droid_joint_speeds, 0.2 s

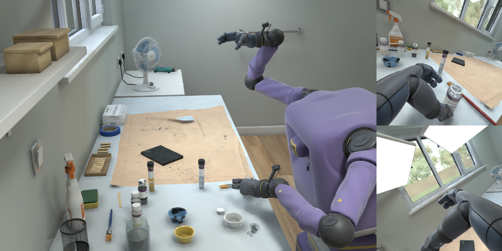R joints 108 48 -23 126 49 -111 113, 475 -289 560, 81 51 -30, 57 -80 18, 83, tips 17 -11 104, 26 92 107, 7 92 107. L joints 66 50 -83 130 18 -32 111, 441 30 70, -11 -81 -57, -98 17 -5, 54, tips 17 -6 106, 26 -76 106, 7 -76 106. Torso joints 215. Camera 723 1364 828, -4 -93 -35, -100 5 -1

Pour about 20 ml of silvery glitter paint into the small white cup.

[0.03, -0.01, 0.00, -0.01, 0.00, -0.01, -0.01, 0.00, 0.000, 0.000, 0.000, 0.000, 0.000, 0.000, 0.000, 0.000, 0.000, -0.07, -0.24, -0.08, -0.08, -0.30, -0.14, 0.18, 0.29, 0.000, 0.000, 0.000, 0.000, 0.000, 0.000, 0.000, 0.008, -0.006, -0.005]
